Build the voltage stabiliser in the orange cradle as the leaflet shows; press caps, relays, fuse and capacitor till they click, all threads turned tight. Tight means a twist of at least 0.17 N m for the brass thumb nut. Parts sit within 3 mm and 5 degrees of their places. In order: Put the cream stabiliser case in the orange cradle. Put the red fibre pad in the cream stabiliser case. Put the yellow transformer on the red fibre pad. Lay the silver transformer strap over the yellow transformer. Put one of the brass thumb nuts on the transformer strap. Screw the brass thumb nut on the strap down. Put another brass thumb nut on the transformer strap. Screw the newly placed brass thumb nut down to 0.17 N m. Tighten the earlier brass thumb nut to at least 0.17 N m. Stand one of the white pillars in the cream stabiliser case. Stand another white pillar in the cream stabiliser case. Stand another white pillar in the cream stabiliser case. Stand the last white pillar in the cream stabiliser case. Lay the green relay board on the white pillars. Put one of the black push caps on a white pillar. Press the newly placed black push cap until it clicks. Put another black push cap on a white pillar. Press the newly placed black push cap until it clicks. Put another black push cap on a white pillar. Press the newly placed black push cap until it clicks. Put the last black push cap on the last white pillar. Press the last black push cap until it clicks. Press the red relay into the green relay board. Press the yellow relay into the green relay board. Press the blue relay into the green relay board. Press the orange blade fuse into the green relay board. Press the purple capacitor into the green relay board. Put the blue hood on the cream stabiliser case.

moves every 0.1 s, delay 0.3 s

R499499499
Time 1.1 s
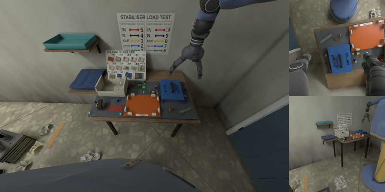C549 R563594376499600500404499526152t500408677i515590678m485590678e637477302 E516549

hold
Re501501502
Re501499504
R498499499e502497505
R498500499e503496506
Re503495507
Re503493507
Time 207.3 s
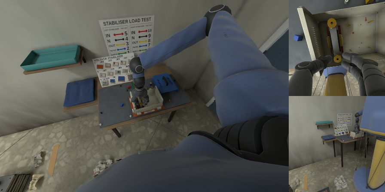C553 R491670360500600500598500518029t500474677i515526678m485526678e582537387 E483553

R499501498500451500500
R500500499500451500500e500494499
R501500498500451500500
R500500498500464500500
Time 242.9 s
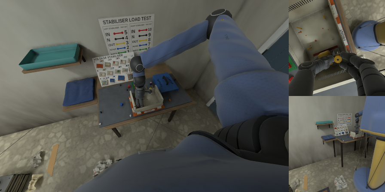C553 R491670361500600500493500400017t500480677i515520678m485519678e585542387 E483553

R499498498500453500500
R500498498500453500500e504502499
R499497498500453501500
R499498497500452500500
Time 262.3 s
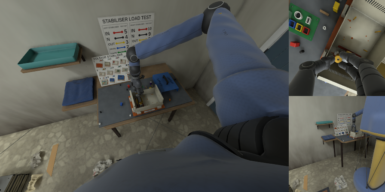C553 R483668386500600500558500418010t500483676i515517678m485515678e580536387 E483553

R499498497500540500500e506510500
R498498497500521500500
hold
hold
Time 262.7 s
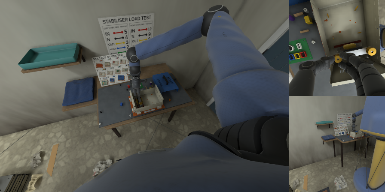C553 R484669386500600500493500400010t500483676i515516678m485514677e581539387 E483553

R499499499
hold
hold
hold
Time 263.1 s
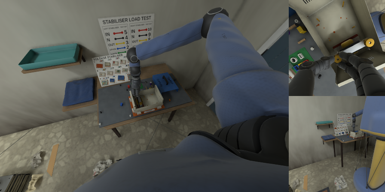C553 R484670386500600500474500403010t500482676i515515678m485514677e581541388 E483553

R499499499
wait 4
R498498498t500510496i500493497m500493497
R497498497500499500500t500499500i500499500m500499500
R497498498500494500500t500499500i500501500m500501500
R497498498500487500500t500498500i500503500m500503500
R498497498500476500500t500498500i500504500m500504500
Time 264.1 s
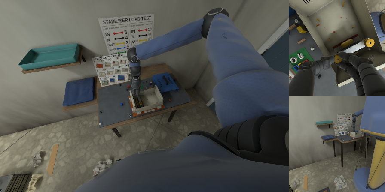C553 R484670386500600500474500403010t500482676i515516678m485514677e581541388 E483553

R498497498500465500500t500494500i500507500m500509500e498492500
R499497499500457500500t500494500i500507500
R499497499500452500500t500496500i500505500
R500497498500451500500t500499500i500502500e497488499
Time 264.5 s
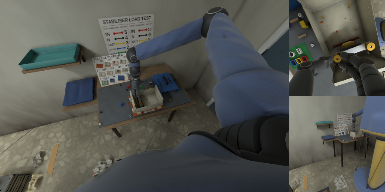C553 R483669386500600500493500400017t500478677i515519678m485517677e580540388 E483553

R499497498500450500500
R499498498500451500500m500501501
R499498498500451500500e497491500
R500499497500452500500
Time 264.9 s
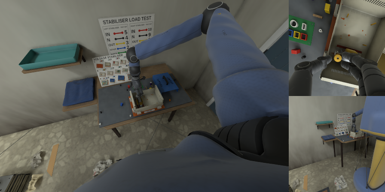C553 R483669385500600500557500418029t500473677i515525678m485524678e578535388 E483553

R500498498500451501500e496487498
R500499498500451500500
R499498497500451500500
R499499497500451500500
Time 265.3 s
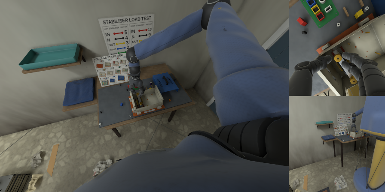C553 R483669385500600500597500476030t500473677i515525678m485525678e576531388 E483553

R499500497500451500500e493489499
R499501498500451500500t500497501
R500500499500451500500
R501500498500451500500t500499500
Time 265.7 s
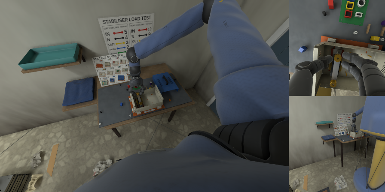C553 R483668385500600500588500547027t500475676i515525678m485525678e574524387 E483553

R501500498500451500500t500501500e493489499
R500500499500457500500
R500499499500476500500
R500499498500492500500
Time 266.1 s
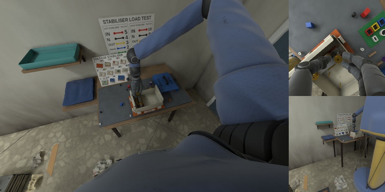C553 R484669384500600500535500593030t500473677i515525678m485525678e571520386 E483553

R500498499
hold
hold
Rt500503500i500498500m500497500
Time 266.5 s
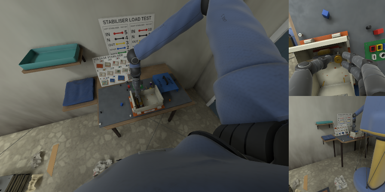C553 R484670384500600500496500600029t500474677i515525678m485525678e569517386 E483553

Rt500506500i500495500m500494500
R499499498500501499500t500506500i500495500
Rt500506500i500495500m500494500
R499499499500501500500t500506500i500495500m500498500
R499499499500505500500t500506500i500495500m500499499
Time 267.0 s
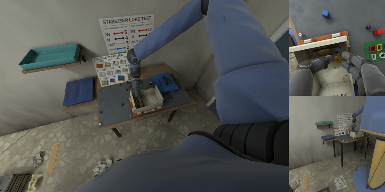C553 R484670384500600500496500600022t500478677i515522678m485522679e569517386 E483553

R499499499500511500500t500503499i500499500m500496499e500502500
R499499499501523500500t500510495i500493497m500489496
R498499499501538500500t500517492i500488495m500484495
R498499499500546500500t500517492i500488495m500485495
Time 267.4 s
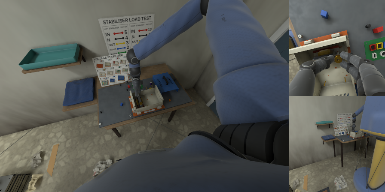C553 R484670384500600499502501600015t500482678i515519679m485521679e568517386 E483553

R498498499500549500500t500518492i500487495m500485495
R498498499500549500500t500520490i500486494m500484493e507514502
R498498499500549500500
R499498499500550500500t500519491i500485494m500484494
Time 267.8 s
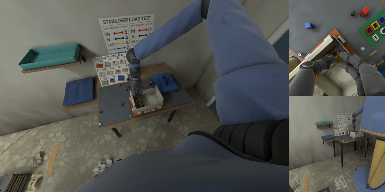C553 R483669384500600500554500584011t500484676i515517678m485517678e571520386 E483553

R499498499500550500500e508514501
R499498499500549499500
R499498499500549499500
R499498498501549500500e508515501
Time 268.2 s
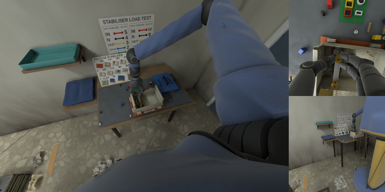C553 R483670385500600499596501527010t500484676i515517677m485517678e574527387 E483553

R499498498501549500500
R499498498500549500500e506511500
R499498497500549500500
R499497497500549500500
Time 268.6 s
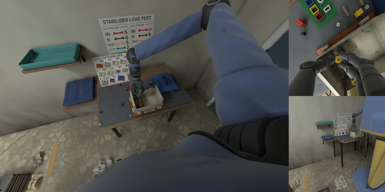C553 R483670385500600500590500456010t500484676i515517677m485517678e576532387 E483553

R499497497500549500500e507513500
R499498497500549500500
R498497496500549500500e505511500
R498497496500542500500e504509500
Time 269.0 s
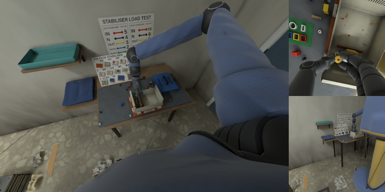C553 R483669386500600500539500408010t500484676i515516677m485516678e579536387 E483553

R497498497500523500500
hold
hold
R499499499500500500500
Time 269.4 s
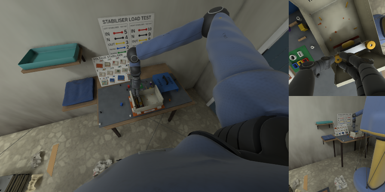C553 R484669386500600500476500403010t500483676i515516677m485515678e581540387 E483553

hold
hold
hold
R500499499
hold
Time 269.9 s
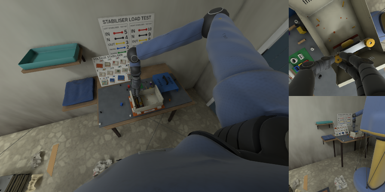C553 R484669386500600500474500404010t500483676i515516677m485516678e581541388 E483553

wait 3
R498498498t500512495i500493497m500492497
R496497497500499500500t500501500i500499500m500499500
R496497497500494500500t500499500i500501500m500501500
R497497497500487500500t500498500i500503500m500503500
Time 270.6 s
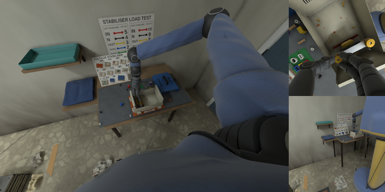C553 R484669386500600500474500403010t500483676i515516677m485516678e582541388 E483553

R497497498500475500500t500498499i500504500m500504500
R497497498500464500500t500494499i500507500m500508500e497493500
R498497498500457500500t500494499i500506500
R499497498500453500500t500495500e497489500
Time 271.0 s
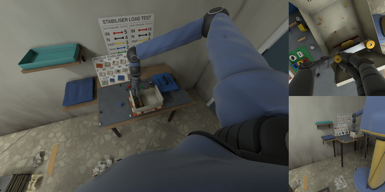C553 R484669386500600500483500401015t500480677i515518678m485517678e581540388 E483553

R500497499500451500500t500498500
R499497498500451500500
R499499497500452500500e497489499
R499498498500451501500
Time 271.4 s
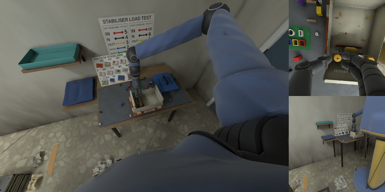C553 R483669385500600500542500409028t500474676i515524678m485524678e579536388 E483553

R500498498500451500500
R500497498500451500500e495488499
R499499498500452500500
R499499498500451500500
